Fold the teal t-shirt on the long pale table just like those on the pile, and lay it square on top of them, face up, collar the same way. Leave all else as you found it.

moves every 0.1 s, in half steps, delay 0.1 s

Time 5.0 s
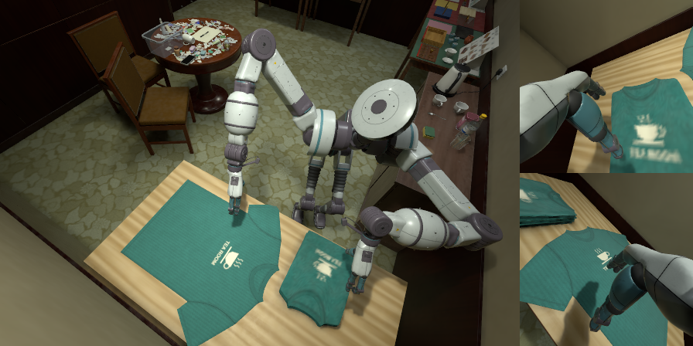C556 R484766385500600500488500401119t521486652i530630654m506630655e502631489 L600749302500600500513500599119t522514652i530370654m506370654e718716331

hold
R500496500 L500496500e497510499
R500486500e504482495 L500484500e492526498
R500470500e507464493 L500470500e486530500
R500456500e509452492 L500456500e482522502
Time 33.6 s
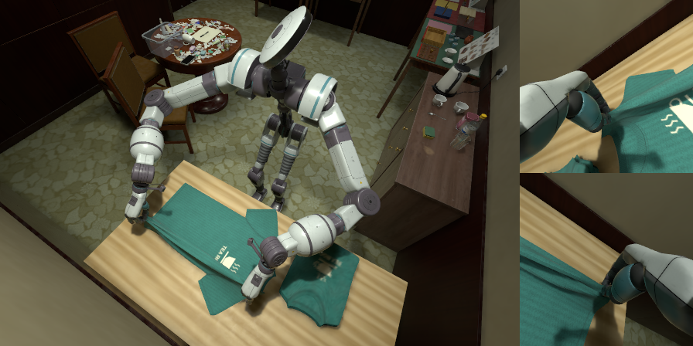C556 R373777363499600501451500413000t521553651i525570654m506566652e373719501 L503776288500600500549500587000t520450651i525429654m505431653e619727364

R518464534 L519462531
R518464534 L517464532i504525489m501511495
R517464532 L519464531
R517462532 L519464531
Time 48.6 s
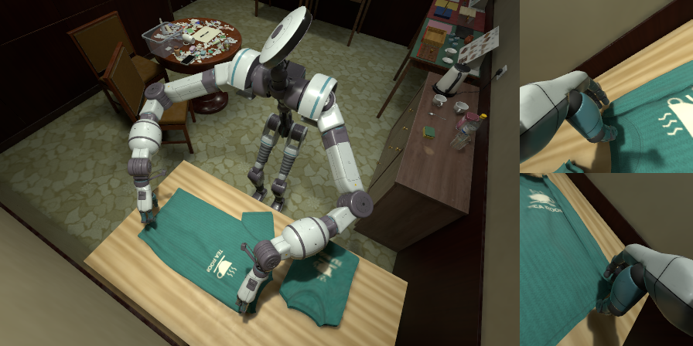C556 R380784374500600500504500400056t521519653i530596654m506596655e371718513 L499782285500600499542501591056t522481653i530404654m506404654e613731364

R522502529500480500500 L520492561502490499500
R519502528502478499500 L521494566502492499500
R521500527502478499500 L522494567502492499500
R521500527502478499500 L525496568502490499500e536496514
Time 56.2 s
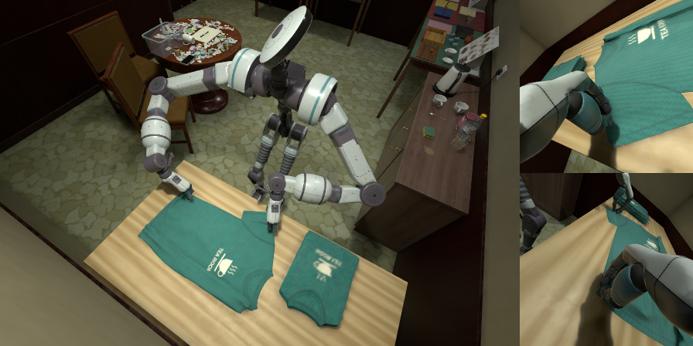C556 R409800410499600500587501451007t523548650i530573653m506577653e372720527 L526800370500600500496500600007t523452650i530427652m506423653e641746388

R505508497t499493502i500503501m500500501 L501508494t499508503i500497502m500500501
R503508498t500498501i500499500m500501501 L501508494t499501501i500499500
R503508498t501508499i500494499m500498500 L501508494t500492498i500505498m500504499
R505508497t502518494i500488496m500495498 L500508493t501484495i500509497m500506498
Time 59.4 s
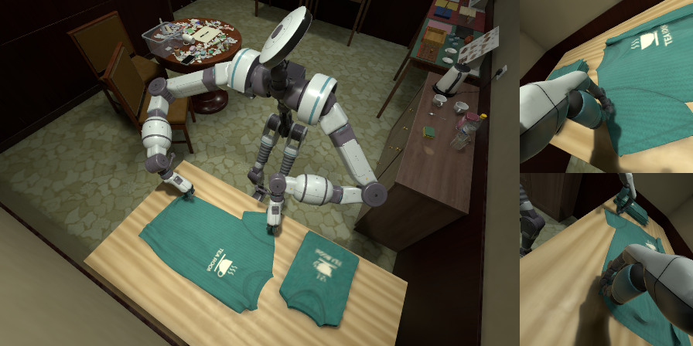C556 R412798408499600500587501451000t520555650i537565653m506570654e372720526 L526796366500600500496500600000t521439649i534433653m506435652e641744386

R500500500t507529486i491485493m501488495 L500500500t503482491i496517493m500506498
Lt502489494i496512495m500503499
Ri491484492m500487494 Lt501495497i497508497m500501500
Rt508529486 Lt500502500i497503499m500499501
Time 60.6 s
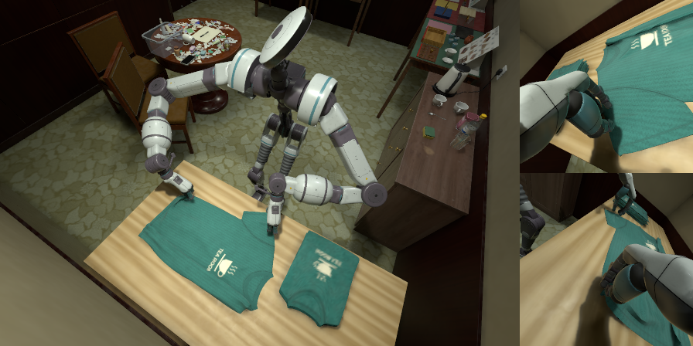C556 R412798408499600500587501451000t513556650i530565653m506574656e372720526 L526796366500600500496500600039t520471653i532412657m505412656e641744386

L499500506i499494499
L499500506t500501500
L498500504
L498500504t501499501i499500500
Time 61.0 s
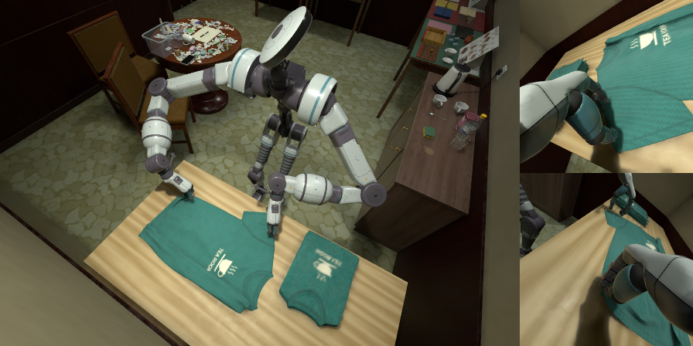C556 R412798408499600500587501451000t513556650i530565653m505574656e372720526 L526796367500600500496500600064t521484653i531400655m506400655e640744386

L499500506
L499500506
L500502507
hold
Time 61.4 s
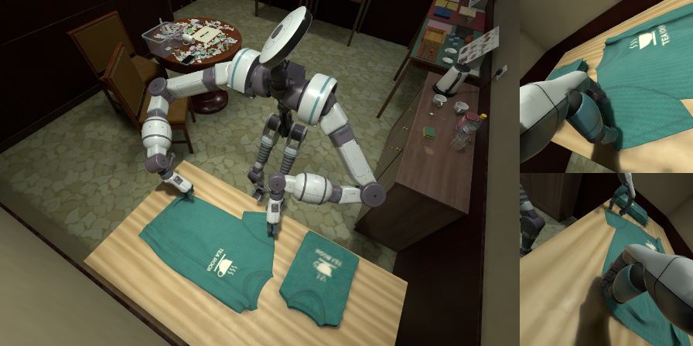C556 R412798408499600500587501451000t513556650i530565653m505574656e372720526 L525795368500600500496500600063t521484654i530400655m506400655e640745386

L500502507
L499500506
L500500507
L499500506
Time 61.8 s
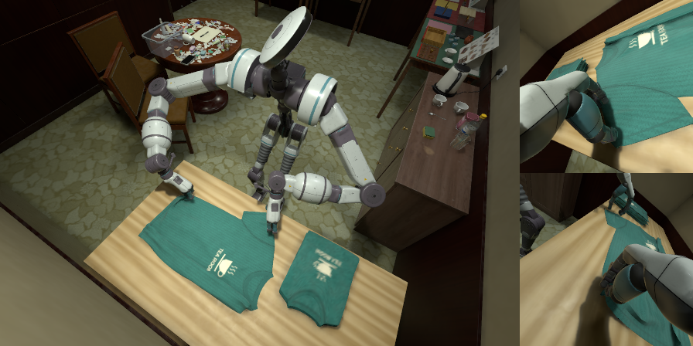C556 R412798408499600500587501451000t513556650i530565653m505574656e372720526 L525796370500600500496500600063t521483654i530400655m506400655e640746387

L500502507
L499502506
L499502506
L499502506
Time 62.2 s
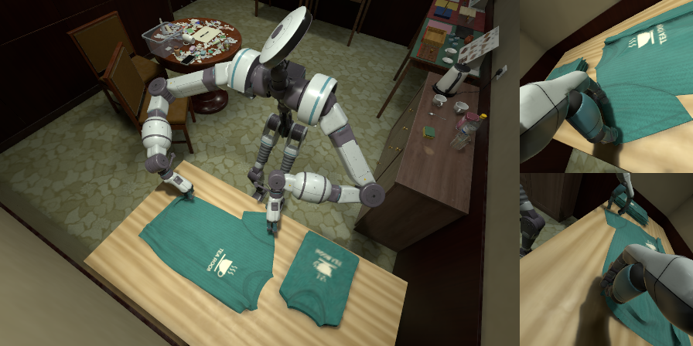C556 R412798408499600500587501451000t513556650i530565653m505574656e372720526 L525796371500600500496500600063t521483654i530400655m506400655e640746387

hold
L499506503
L499508503
L499512503
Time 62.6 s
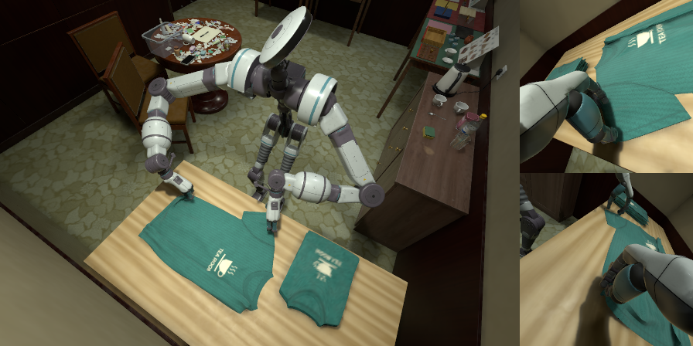C556 R412798408499600500587501451000t513556650i530565653m505574656e372720526 L525796371500600500496500600063t521483654i530400655m506400655e639747387

L498512501
hold
hold
hold
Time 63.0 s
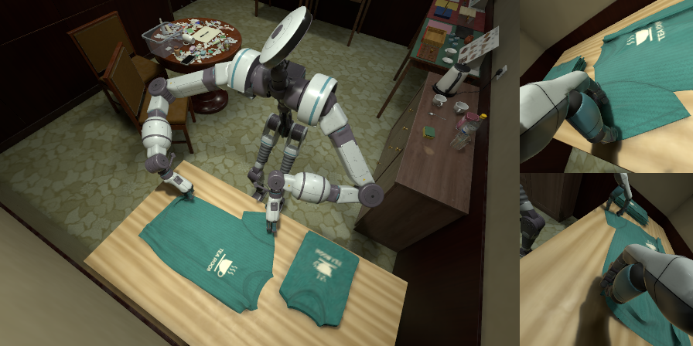C556 R412798408499600500587501451000t513556650i530565653m505574656e372720526 L525798372500600500496500600063t521483654i530400655m506400655e639748388

hold
L500504500
L500506500
L500508500
L500506500
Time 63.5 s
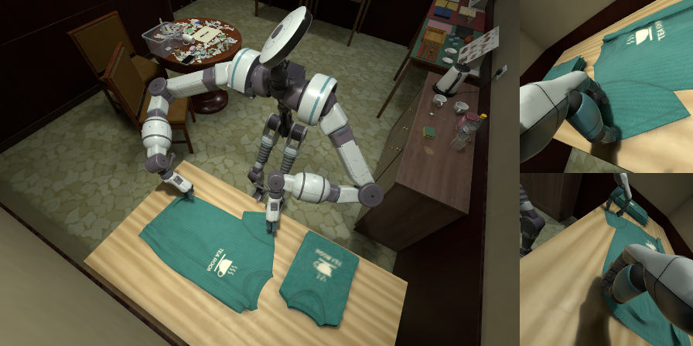C556 R412798408499600500587501451000t513556650i530565653m505574656e372720526 L525799372500600500496500600063t521484654i530400655m506400655e639748388

Li500501499m500501499
L500506500
Lt500499499
L502506499
hold
Lm500499501
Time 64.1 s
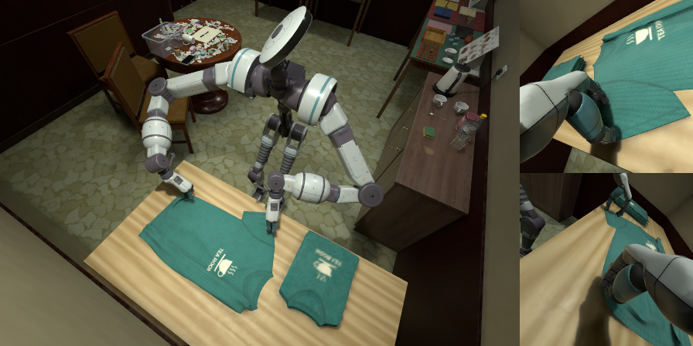C556 R412798408499600500587501451000t513556650i530565653m505574656e372720526 L525799372500600500496500600062t521484653i530401654m506401654e639748388

L500506500i500500501
hold
Lt501499501
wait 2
Lt501497500i500502500m500502500
Lt501495500i500503500
Lt501489499i500507499m500504499
Lt501483498i500511499m500506499
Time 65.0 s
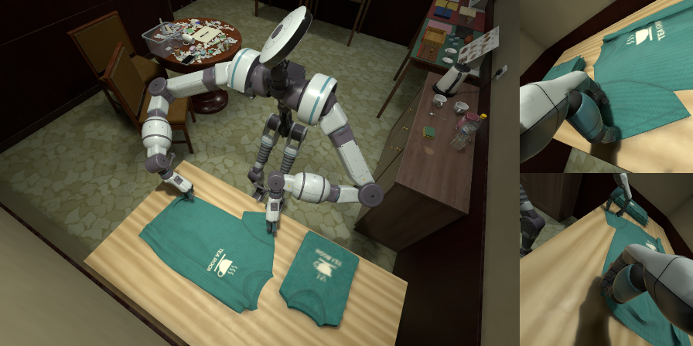C556 R412798408499600500587501451000t513556650i530565653m505574656e372720526 L525799372500600500496500600061t521483653i530402655m506402655e639748388

Lt501483498i500511499m500506499
Lt501486498i500509499m500506499
Lt501493499m500505500
Lt500497500
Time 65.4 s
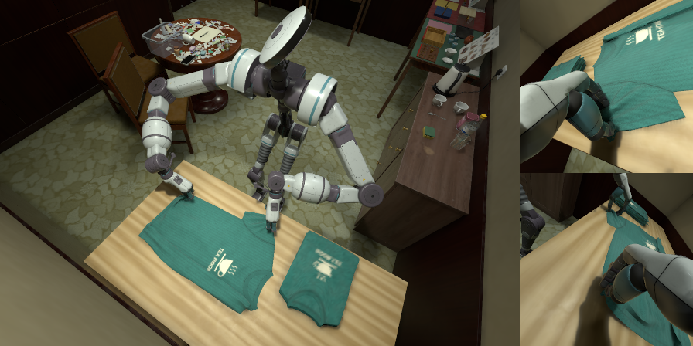C556 R412798408499600500587501451000t513556650i530565653m505574656e372720526 L525799372500600500496500600038t522469652i530412654m506409653e639748388

Lt500500501i500501500
Lt500502501i500499501
Lt500505501i500497501m500500501
Lt500506501i500497501
Lt500503501i500499501m500501501
Lt500499500
Lt501492499i500504499m500502499
Lt501487497i500508498m500504498
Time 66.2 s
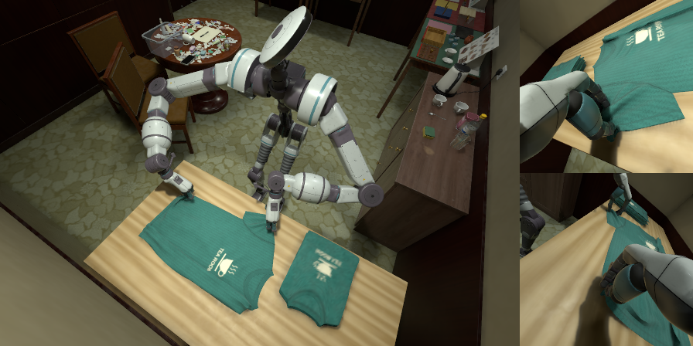C556 R412798408499600500587501451000t513556650i530565653m505574656e372720526 L525799372500600500496500600036t521470653i530414654m506413655e639748388

Lt501485497i500509498m500505498
Lt502486497i500508499m500504499
L502506499t502489498i500506499m500503500
Lt502490498i500505499m500503500
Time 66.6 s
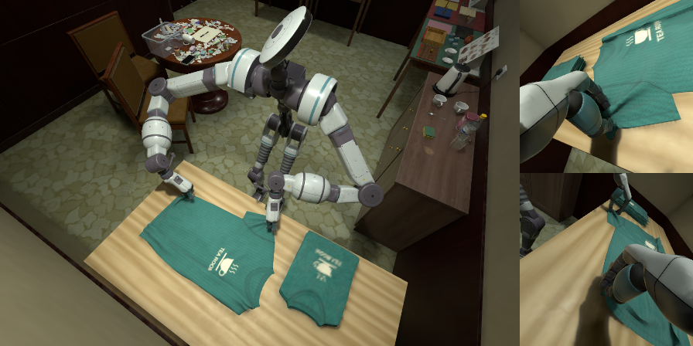C556 R412798408499600500587501451000t513556650i530565653m505574656e372720526 L525800372500600500496500600020t521459651i530422653m506417653e639748388

Lt501490498i500504499m500504500
L501506497t501492498
Lt501492498i500503500m500503500
hold
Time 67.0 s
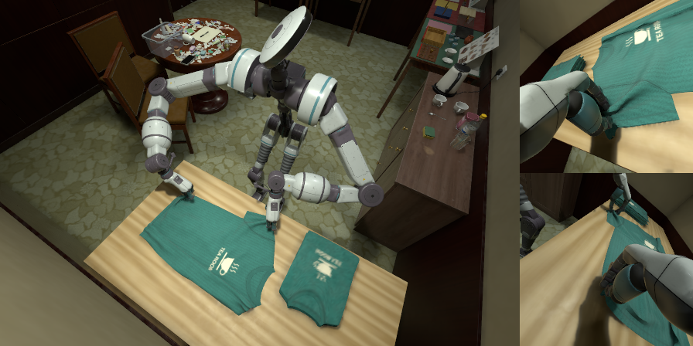C556 R412798408499600500587501451000t513556650i530565653m505574656e372720526 L525800372500600500496500600012t521456651i530426652m506422653e640748388

Lt502491498i500503500m500502500
Lt502489497i500504499m500503500
Li500504499
Lt502489497i500504499m500503500
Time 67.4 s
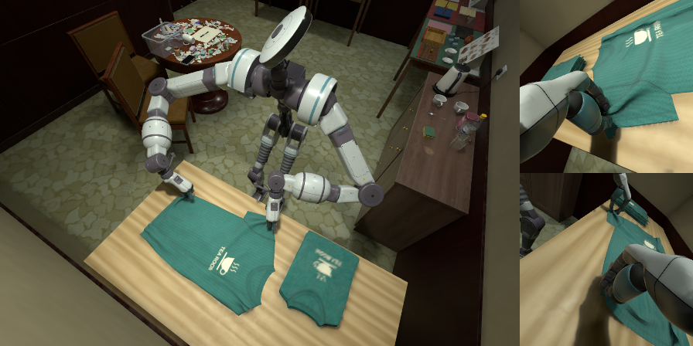C556 R412798408499600500587501451000t513556650i530565653m505574656e372720526 L525800372500600501496499600007t521455651i530429652m506425653e640748388

L499508496t502489497
L499506496i500504500
Lt502488497m500502500
Li500504499
Lt502487496i500505498m500502499
Lm500502499
Lt502487496
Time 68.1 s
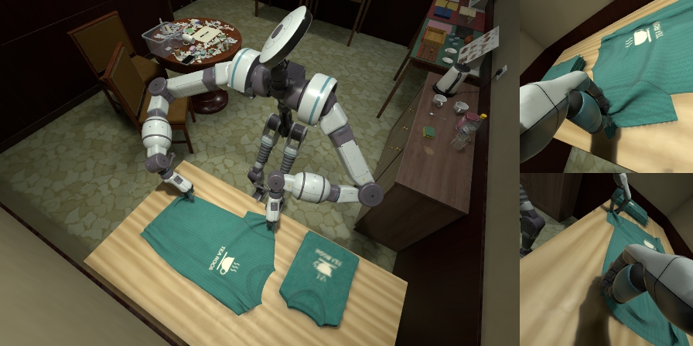C556 R412798408499600500587501451000t513556650i530565653m505574656e372720526 L525800372500600501496499600003t521453652i530431652m506429652e640748388

hold
Lm500501500
Li500505499
hold
Lt502487496m500501500
Lt503486496i500506498m500502500
hold
Rt512525489i499483492m501485493 L501504494
R499500498t511521492i499485493m501486494 L500500493t502485495
R499498498t511518494i498487495m501487495 L499494491i499506498m500502499
R499494498t510516494i498489495m501488495 L497488492i499507498
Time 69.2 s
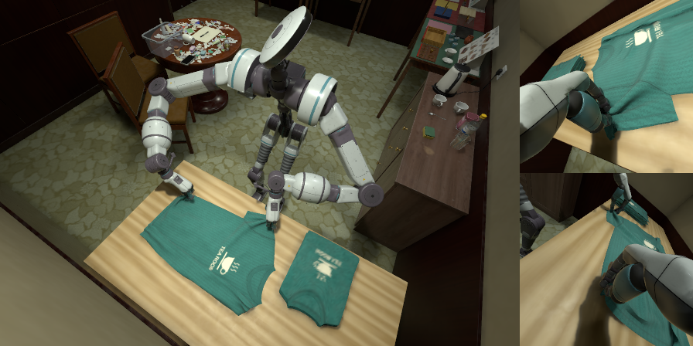C556 R412798408499600500587501451000t513556650i531564653m505574656e372720526 L525799372500600501496499600001t521452652i530431653m506430653e640748388

R499492498t510515495i498489495 L497480492
R497492499t510514495i499489495 L497476492
R497492499t510513496i499490496m501489495 L496474491t502486495i500508497
R497490499 L495472489499498498500m500502500
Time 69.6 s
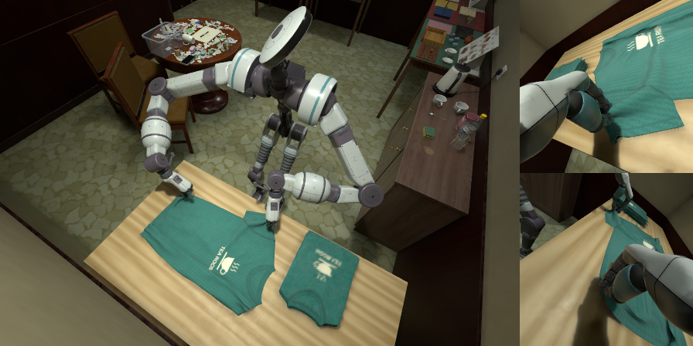C556 R412796408499600500587501451000t513555650i530565654m505574656e372720526 L525795371500600500496500600000t521451652i529431654m506431652e639747387

R499488498t510512496 L494466487
R496486498i499491496 L494462485
R496484498502500499500 L493458483e490484482
R496480498 L492454481t503485495e488484479
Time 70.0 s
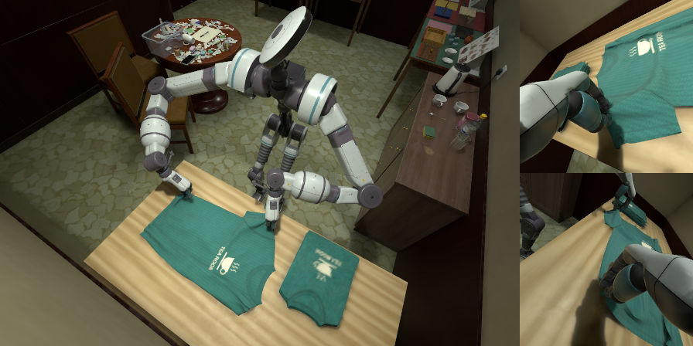C556 R411793408499600500587501451000t513555650i531565654m506574656e372719526 L524789369501600500495500600000t520451652i530433653m506432653e637747386

R496478498 L490450482i500507498e488486479
R494476499 L489446481498500501500m500501500e486488480
R493470497497500499500 L488444479497500502500e484486480
R492466496496500501500t510512497 L487446477e481488479
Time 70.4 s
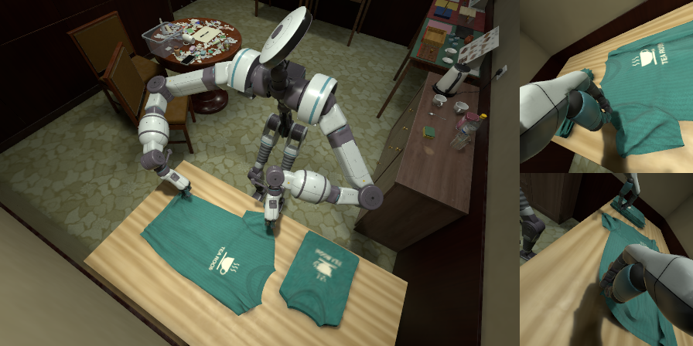C556 R410789407500600500587500451000t513555650i531565654m506574656e371717526 L522780365500600499495501600000t520446650i530433653m506433653e634744382

R493470497497500502500 L489456483497500499500t501505503i500499501m500500502e483492482
L493476490t501503503i500501502m500502502
Li500502501
L500502500500500500500t501500500i499501500m500501500
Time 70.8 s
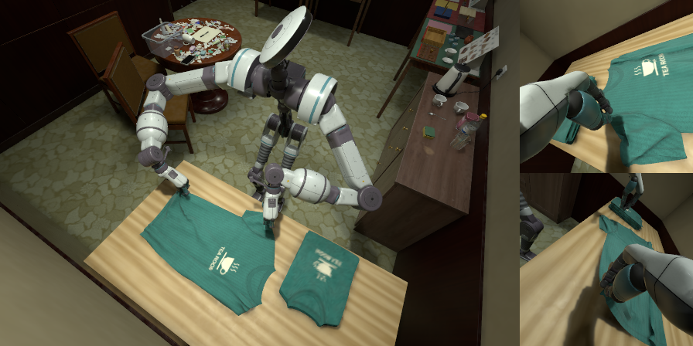C556 R409784407499600498587500451000t513555651i531565654m506575656e371715527 L520772362500600498495502600000t520449653i530433655m506434655e631742378

Lt502491498i499506498m500503499
L500500500t502485495i499510496m501505498
Lt502483494i500511495m501506497
Lt501495498i500505498m500502499
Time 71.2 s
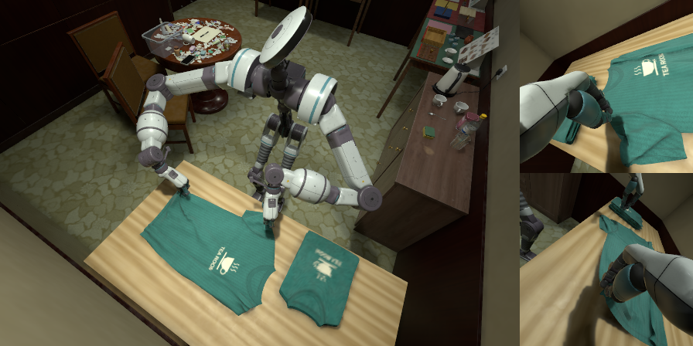C556 R409784407499600498587500451000t513555651i531565654m506575656e371715527 L520773362500600498495502600000t520447653i530435655m506437654e631742379

Lt501499499i500502499m499500500
hold
Rt510512496
R501512502t511523490i498483492m501485493 Lt501504501i500496501m500494502
R505528504t512531484i498478489m501482491 L501502502t500523503i500479503m499476503
R509542506502500499500 L501504502t500539501i501467501m500463501
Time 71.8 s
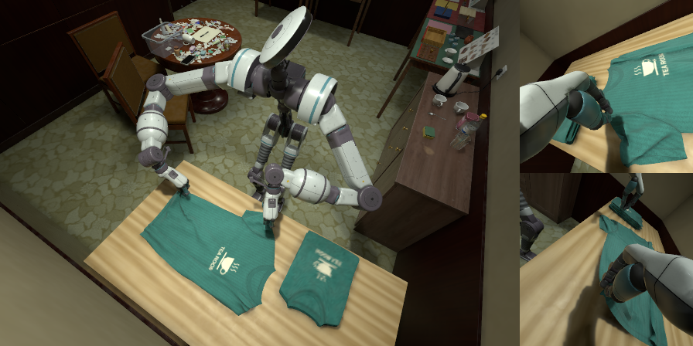C556 R409785407499600498587500451000t513556650i530565654m506575656e371716527 L520773362500600498495502600000t521449653i530433655m505436654e631742379

R509544506 L501504502t500539500i500466500m501463499
R506540505 L501504502i500475498
R505534504502500499500 L502506503i499488499m501489499
R505526504 L502508503502500499500
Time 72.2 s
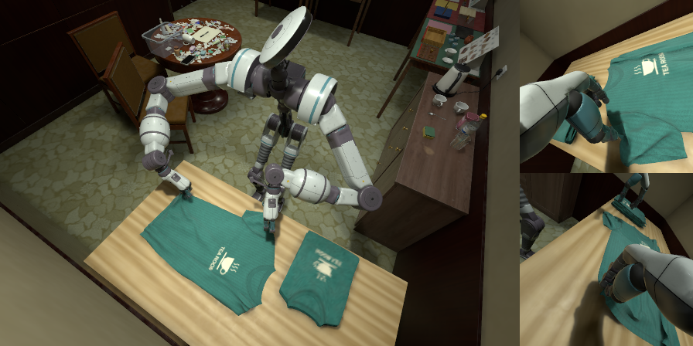C556 R411793408499600499587500451000t513556650i530565654m505574656e372719527 L520773363500600498495502600073t521489654i530396656m506395655e632742379

R506518501 L502510503i500499499
Rt511520490i499487493m501489494 L502510503
R502504499t509489502i500513501m501510499 L502510506
Rt508460504i500536502m501524499 L503508505
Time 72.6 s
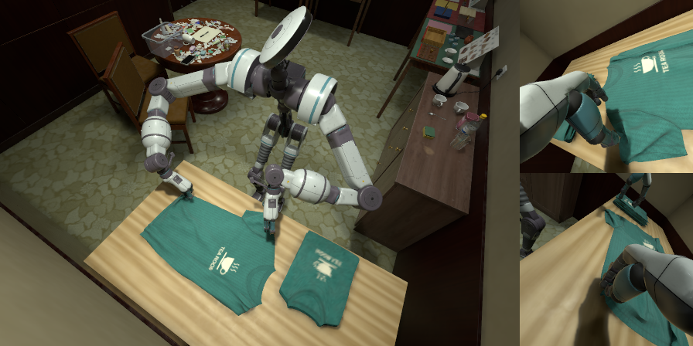C556 R412797408500600500587500451000t513556650i530565653m505574656e372721526 L521775363500600498495502600081t521493654i530392655m506392655e632743380

Rt509455504i499542501m501530499 L502510503
R502498499t503460501i499533499m500524499 L502508503
Rt501481499i500514499m500514499 L501510504
Rt500493499i500504500m500505500 L502508506503500501500
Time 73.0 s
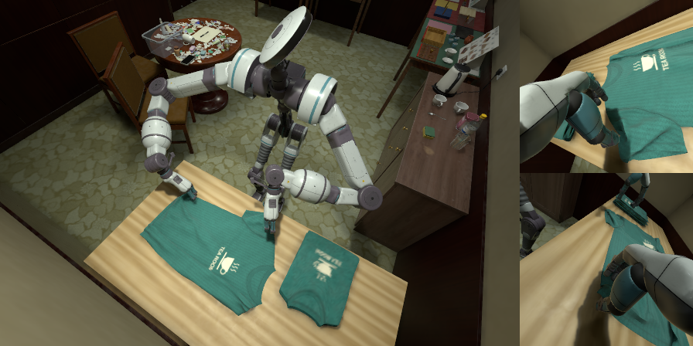C556 R412797408500600500587500451069t522515654i530605654m506603655e372721526 L521777364500600498495502600081t521493654i530392654m506392655e633743380

L503510505
Ri500499500 L503508505
L502508503
L502508503
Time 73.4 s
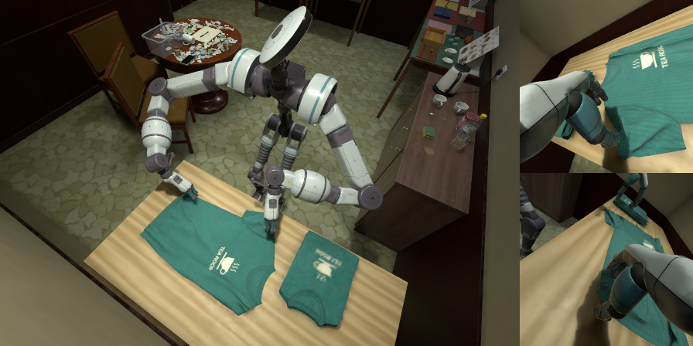C556 R412797408500600500587500451080t522508653i530609654m506608654e372721526 L522779365500600500495500600081t521493654i530392654m506392655e634744381

R500498500 L503510505
L503510505
R502498499 L503508505
L503508505
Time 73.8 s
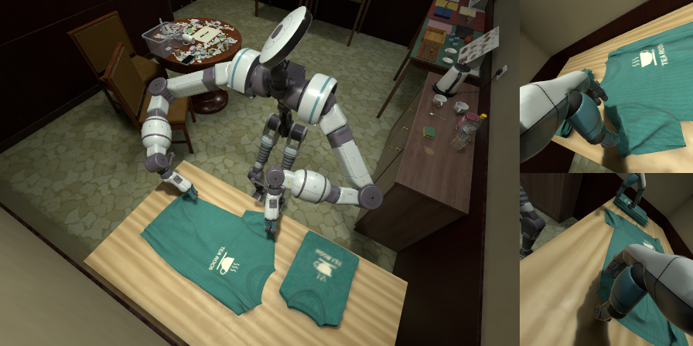C556 R412797408500600500587500451080t522508653i530608654m506608654e372721526 L522780366500600500495500600081t521493654i530392654m506392655e634744382

R502498499 L503508505
R502496499 L502508503
R502494499 L502508503
R502494499 L503508505
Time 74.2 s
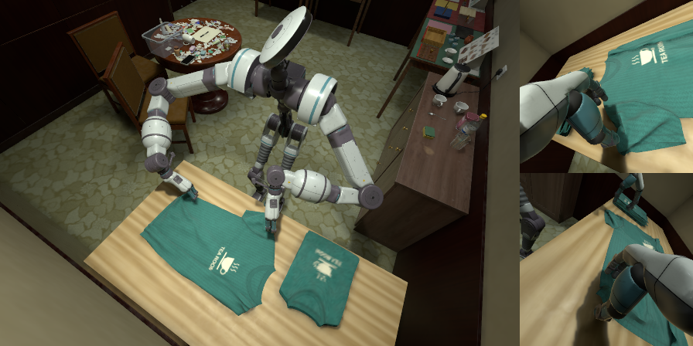C556 R412796408500600500587500451080t522508653i530608654m506608654e372721526 L523782367500600500495500600081t521493654i530392654m506392655e635745383

R502494499 L506508505
R502494499 L505508504
R502492499 L505508504
R502490499 L503508505
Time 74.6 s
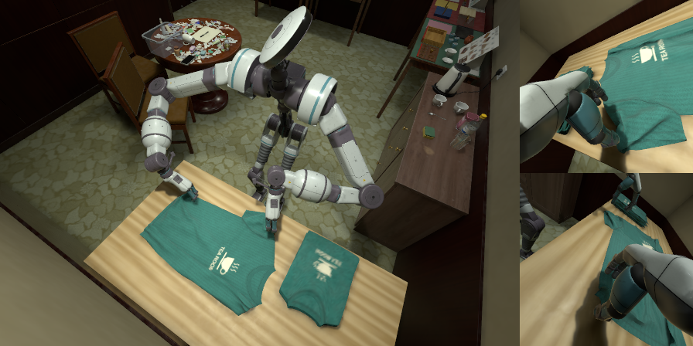C556 R413795408500600500587500451080t522508653i530608654m506608654e372720526 L524784368500600500495500600081t521493654i530392654m506392655e636745384

R503490498 L503508505
R503490498 L503508505
R503490498 L505508504
R502488499
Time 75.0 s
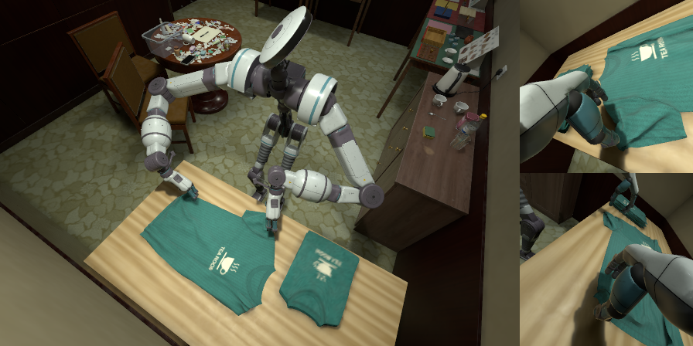C556 R413793408500600500587500451080t522508653i530608654m506608654e372720526 L524785369500600500495500600081t521493654i530392654m506392655e637745385

R503488501 L502504503
R503488498 L502504503
R503488498
R503492498
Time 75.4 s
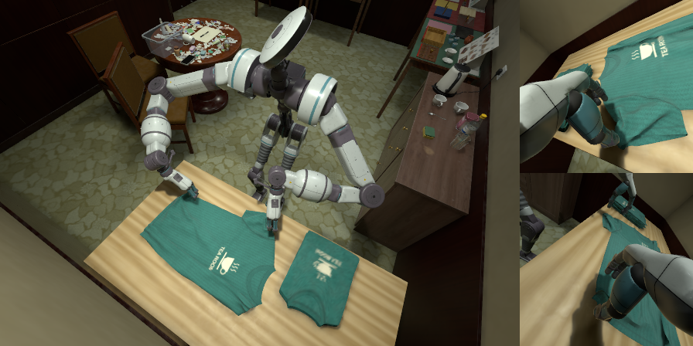C556 R414791407500600500587500451080t522507653i530608654m506608654e372719526 L525786369500600499495501600081t521493654i530392654m506392655e638745385

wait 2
R500500500
hold
Rt500505500i500497500m500498500 L500502500i500503501m500502500
R500502500t500508500i500493500m500494500 L498506501t501497500i500506501m500505500e502494496
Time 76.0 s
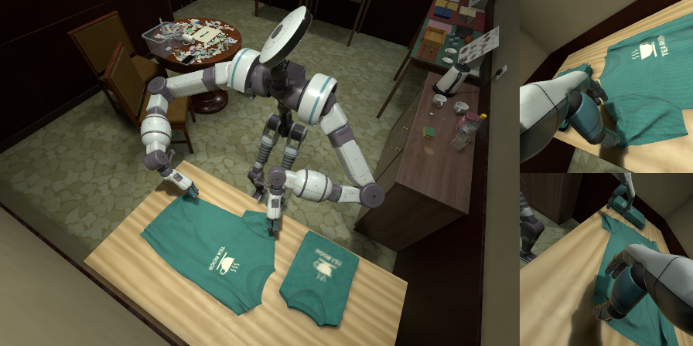C556 R414790407500600500587500451080t522508653i530608654m506608654e372719526 L525786369500600500495500600081t521493654i530392654m506392655e638745385

R502506499t500511500i500490500m500491500 L499510503i500505500e501496497
R501510497t500511500i500489500m500489500 L499512503500502500500m500505500
R501514497t500510500i500489500m500489500e500502493 L499516503t500497500i500502500
R499514496t500504500i500496500m500498500e500500493 L498518501t500497500
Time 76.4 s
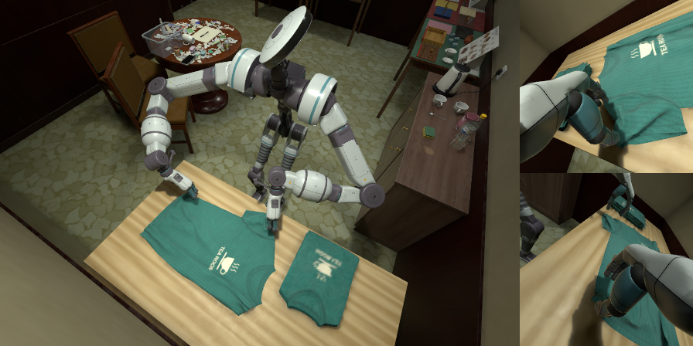C556 R414791407500600500587500451061t522518653i530598654m506599655e372719525 L525788370500600500495500600073t522490654i530397655m506397655e638745385

R501514497t500497500i500500501m500499500 L497520502t500497500
R501516497t499499500i500499500m500498500 L498520504t500497500
R501516497502500499500t500503500i500497500m500496500 L498520504i500502500m500502500
R501516497t501514498i500490498m500496499 L498520504t500501500i500500499m500501500
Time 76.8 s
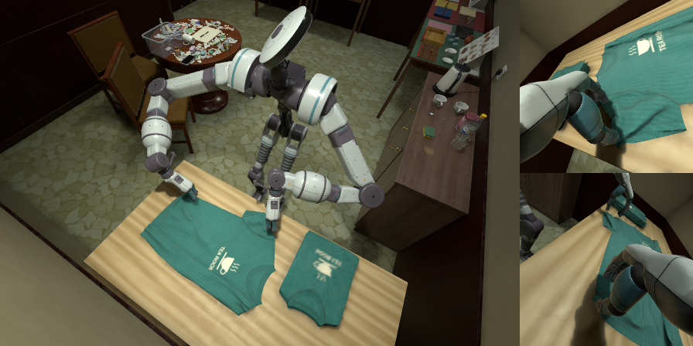C556 R414794406500600500587500451054t522520653i530594655m506595655e372720524 L524792370500600500496500600069t522487654i530398655m506398655e638746386

R502514496t500500501i500499500m500499500 L497520502t500501500
R502514496t500500501 L499518503502500499500t500499500i500499500m500499500
R502514496t499496501 L499518503
R501510497 L499514503
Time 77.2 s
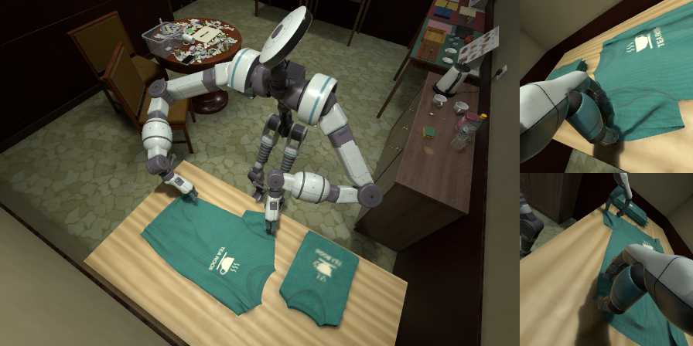C556 R415797405500600501587500451046t522525653i530590654m506592654e373722523 L524796371500600500496500600068t522487654i530399654m506399655e638748387

R499508498 L499510503
L500504500
R500502500 L500502500
hold
